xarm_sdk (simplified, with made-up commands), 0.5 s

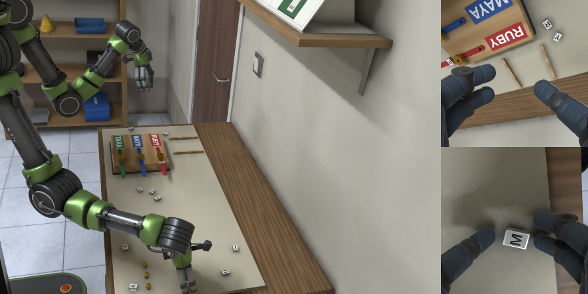R 539 -469 31, 21 -8 -97, -6 -100 7, 35, tips 0 -26 145, 12 25 146, -12 25 146. L 531 345 270, 18 -23 -96, 53 84 -11, 35, tips 0 27 145, 12 -25 147, -12 -26 146. Base. Camera 319 -1262 957, 28 82 -51, 96 -27 10
right.set_servo_cartesian([539.4, -469.3, 31.3, 175.9, -12.4, -2.3])
right.set_gripper_position(233)
right.move_thumb(0.0, -26.5, 145.4)
right.move_index(11.5, 25.4, 146.3)
right.move_middle(-11.5, 24.9, 146.3)
left.set_servo_cartesian([531.3, 344.6, 269.6, -173.6, 15.7, 149.5])
left.set_gripper_position(237)
left.move_thumb(0.0, 26.6, 145.2)
left.move_index(11.5, -25.4, 146.6)
left.move_middle(-11.5, -25.7, 146.4)
base.move(0.0, 0.0, 0.0)

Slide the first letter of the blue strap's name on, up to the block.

right.set_servo_cartesian([539.0, -469.5, 29.7, 175.7, -12.3, -2.3])
right.set_gripper_position(100)
right.move_thumb(0.0, -14.6, 142.9)
right.move_index(11.5, 16.0, 144.7)
right.move_middle(-11.5, 15.5, 144.8)
left.set_servo_cartesian([531.8, 344.1, 269.7, -173.6, 15.7, 149.5])
left.set_gripper_position(238)
left.move_thumb(0.0, 26.1, 145.2)
left.move_index(11.5, -25.7, 146.6)
left.move_middle(-11.5, -26.4, 147.2)
base.move(0.0, -0.2, 0.0)
